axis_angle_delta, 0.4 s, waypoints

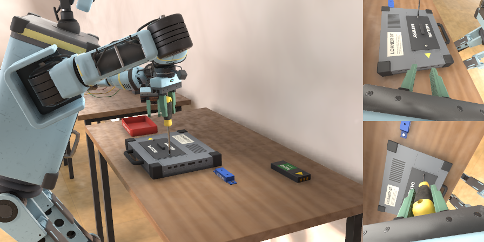R 395 -23 202, 2 -2 -100, -73 -69 0, 33. L 383 277 119, -13 -75 -64, -99 17 0, 30. Base. Camera 173 -1448 584, 18 94 -28, 98 -20 -5

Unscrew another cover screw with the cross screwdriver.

right position: 0.0 0.0 -0.3; rotation: 0.00 -0.01 1.00 7.9; gripper: 0.0
left position: 0.0 0.0 0.0
base: 0.0 0.0 0.0
